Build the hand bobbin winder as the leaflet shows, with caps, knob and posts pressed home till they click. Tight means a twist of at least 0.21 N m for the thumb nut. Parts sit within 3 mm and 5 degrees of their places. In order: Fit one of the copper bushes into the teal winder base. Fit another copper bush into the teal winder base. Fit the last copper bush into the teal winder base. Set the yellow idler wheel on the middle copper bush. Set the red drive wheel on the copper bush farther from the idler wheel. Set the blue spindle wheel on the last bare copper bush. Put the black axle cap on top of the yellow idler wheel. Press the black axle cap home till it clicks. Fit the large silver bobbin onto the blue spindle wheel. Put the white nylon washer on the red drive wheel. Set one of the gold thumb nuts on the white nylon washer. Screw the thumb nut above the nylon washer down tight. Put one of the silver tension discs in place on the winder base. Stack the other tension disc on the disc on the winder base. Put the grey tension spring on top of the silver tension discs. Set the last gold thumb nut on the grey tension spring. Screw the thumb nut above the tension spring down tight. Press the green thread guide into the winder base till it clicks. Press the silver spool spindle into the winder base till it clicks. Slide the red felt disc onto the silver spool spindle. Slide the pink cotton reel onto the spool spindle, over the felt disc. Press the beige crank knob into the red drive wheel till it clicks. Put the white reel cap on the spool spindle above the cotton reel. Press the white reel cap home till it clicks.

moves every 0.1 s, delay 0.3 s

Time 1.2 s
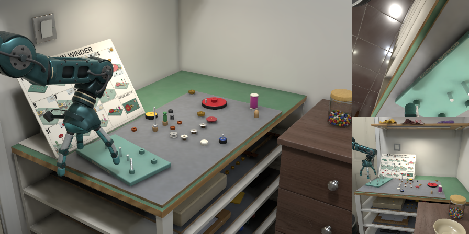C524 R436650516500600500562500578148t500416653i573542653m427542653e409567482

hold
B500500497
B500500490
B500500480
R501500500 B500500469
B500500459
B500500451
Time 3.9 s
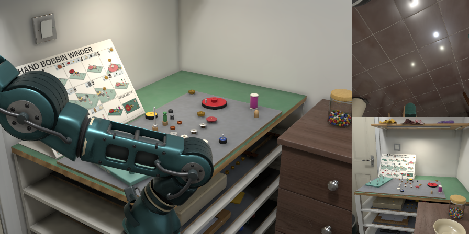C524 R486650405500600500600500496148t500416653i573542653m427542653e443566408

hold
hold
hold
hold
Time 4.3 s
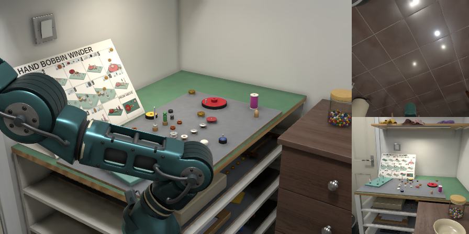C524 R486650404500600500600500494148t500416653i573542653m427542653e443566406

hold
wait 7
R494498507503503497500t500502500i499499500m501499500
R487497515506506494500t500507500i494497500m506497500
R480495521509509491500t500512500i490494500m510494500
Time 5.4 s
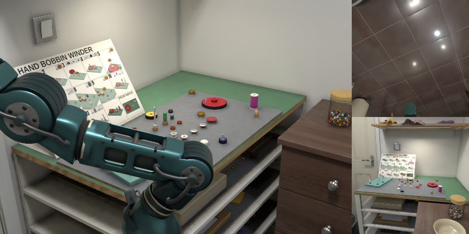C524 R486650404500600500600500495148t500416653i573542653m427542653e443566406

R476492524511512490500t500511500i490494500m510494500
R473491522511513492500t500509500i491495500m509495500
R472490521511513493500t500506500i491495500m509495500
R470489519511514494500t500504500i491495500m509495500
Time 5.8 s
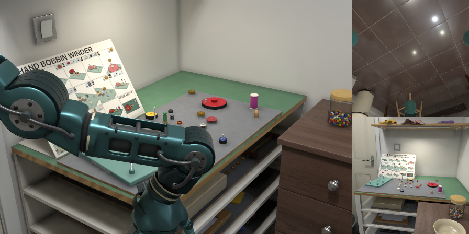C524 R493648410510599490598489485133t500425653i565538653m435538653e443567410

R468487517511515495500t500505500i491495500m509495500
R465487513511515497500t500506500i491495500m509495500
R463487510511515498500t500508500i490495500m510495500
R461487506510516499500t500508500i490494500m510494500
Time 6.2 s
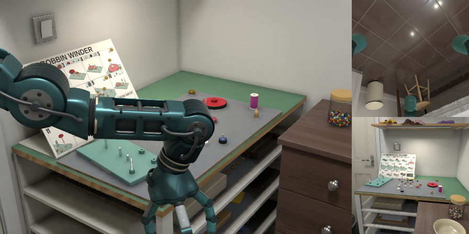C524 R503642424523594475588469464110t500434653i553531653m447531653e442566422

R459486504509517501500t500508499i490494499m510494499
R458486501509517502500t500508499i490494494m510494494
R457486498508517503500t500508500i490494490m510494490
R455486494507517505500t500509500i490494485m510494485
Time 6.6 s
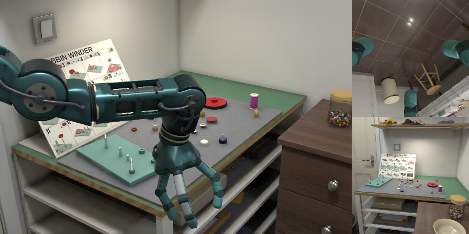C524 R506637439529590467574457448089t500442653i544525653m456525653e440567429

R454486491506517506500t500512495i490494489m510494489
R453487487504517507500t500512491i490494493m510494493
R452487485503517508500t500511488i491495498m509495498
R452487482502516509500t500512488i495497499m505497499
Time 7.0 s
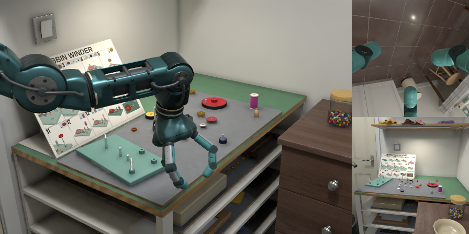C524 R504630460530588464550454427058t500455651i529517639m471517639e435568440

R452487479501515510500t500510493i496498500m504498500
R453488477500515510500t500508496
R454488475499514510500t500505499
R455488474498513510500t500505500
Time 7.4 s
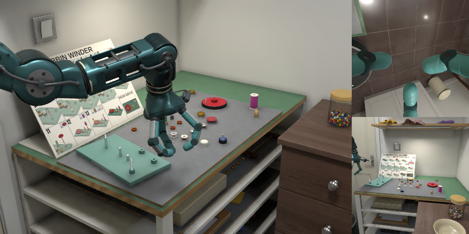C524 R496625481525592469529463412036t500470637i521512637m479512637e431568448

R456488473497513511500t500496501i499499499m501499499
R457488471495512511500t500503500i500500499
R458488470495511511500
R459487469494511511500
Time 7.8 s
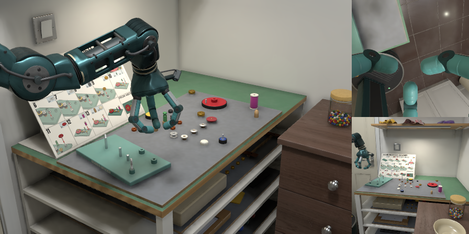C524 R484619502516597480510478403030t500475637i519511637m481511637e426568454

R461487468493510510500i500500501m500500501
R466488471494508509500
R473490477495506508500
R486494487
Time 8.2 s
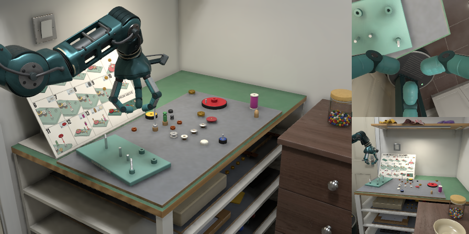C524 R471615518506599492497492400028t500477637i519511636m481511636e422568459

R496498496499501501500
hold
hold
hold
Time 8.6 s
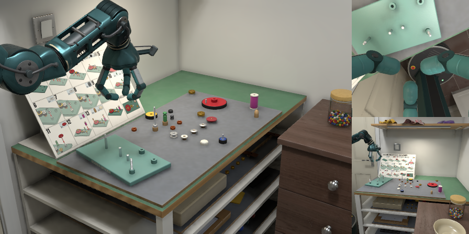C524 R463611527500600500490500401028t500478637i519511637m481511637e418569462

hold
B502500500
B509500500
B519500500
B530500500
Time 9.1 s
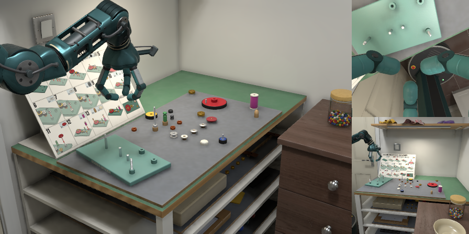C524 R463611527500600500490500401028t500478637i519511637m481511637e418568462

B539500500
B547500500
B554500500
B560500500
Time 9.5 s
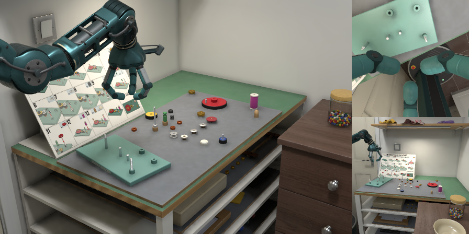C524 R472611527501600500490500401028t500478637i519511637m481511637e430569461

B564500500
B567500500
B568500500
B568500500
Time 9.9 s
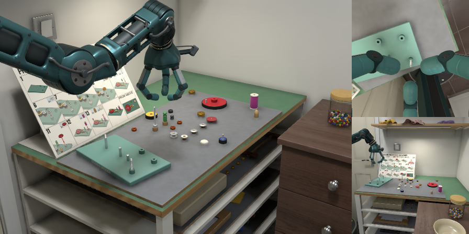C524 R496611525500600500490500401028t500478637i519511637m481511637e456569460

B566500500
B563500500
B558500501
B552500501
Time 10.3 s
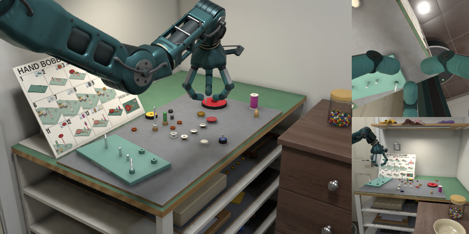C524 R527611524500600500490500401028t500478637i519511637m481511637e485568458

B545500500
B537500500
B527500500
B517500500
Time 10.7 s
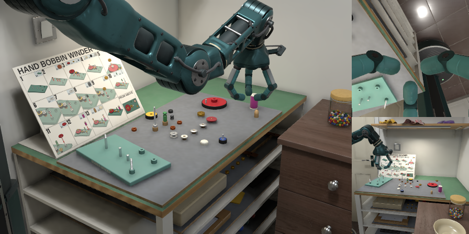C524 R549611523500600500490500401028t500478637i519511637m481511637e503568457

B508500500
hold
hold
B501500500
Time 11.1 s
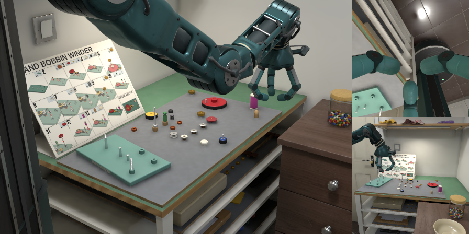C524 R562612522500600500490500401028t500478637i519511637m481511637e516568457

B503500500
B505500500
B506500500
B506500500
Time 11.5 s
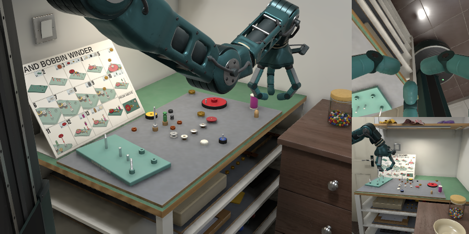C524 R561611522500600500490500400028t500478637i519511637m481511637e517568457

B506500500
B507500500
B508500500
B509500500
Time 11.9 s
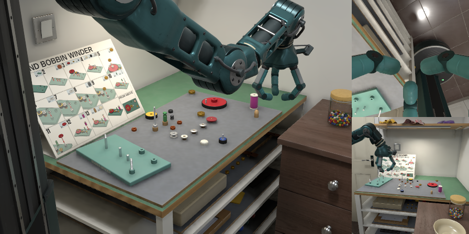C524 R564611522500600500490500401028t500478637i519511637m481511637e520568457

B509500500
B510500500
B510500500
B510500500
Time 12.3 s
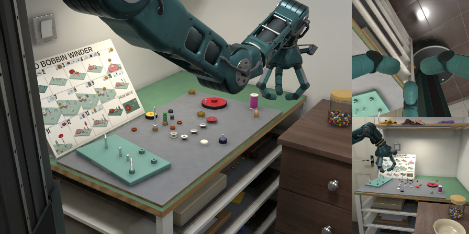C524 R567611522500600500490500401028t500478637i519511637m481511637e522568456

B510500500
B511500500
B511500500
B511500500
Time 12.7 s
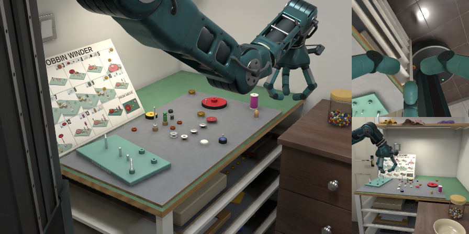C524 R572611522500600500490500401028t500478637i519511637m481511637e528568456

B510500500
B510500500
B510500500
B510500500
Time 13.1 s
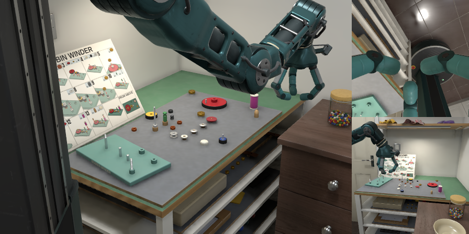C524 R577611521500600500490500401028t500478637i519511637m481511637e532568456

B510500500
B509500500
B509500500
B508500500
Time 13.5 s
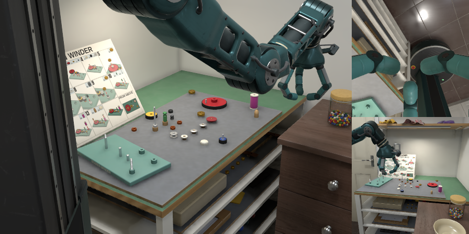C524 R581611521500600500490500401028t500478637i519511637m481511637e537568456

B507500500
B506500500
B506500500
B505500500
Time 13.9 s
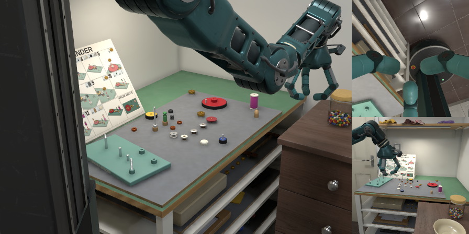C524 R585611521500600500490500401028t500478637i519511637m481511637e540568455

B504500500
B503500500
hold
B501500500
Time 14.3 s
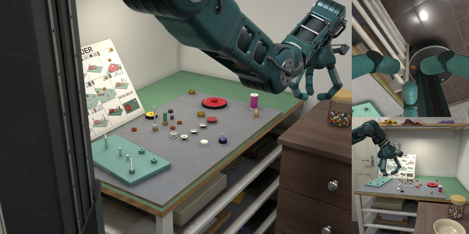C524 R587611521500600500490500401028t500478637i519511637m481511637e542568455

hold
hold
hold
hold
